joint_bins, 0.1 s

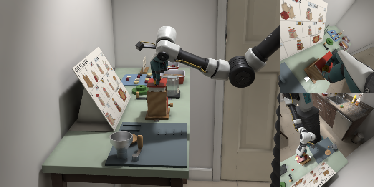R joints 32 19 82 -19 -105 69, 495 -466 170, 0 1 -100, 9 -100 -1, 9, tips 16 30 124, 16 64 125, 6 45 63, -10 43 56, -22 41 51. Torso joints 444. Base. Camera 727 987 609, -10 -94 -32, -99 12 -4

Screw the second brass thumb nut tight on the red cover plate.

131 127 122 126 125 136 0 128 128 128 128 128 128 128 128 128 128 128 128 128 128 128 128 128 128 128
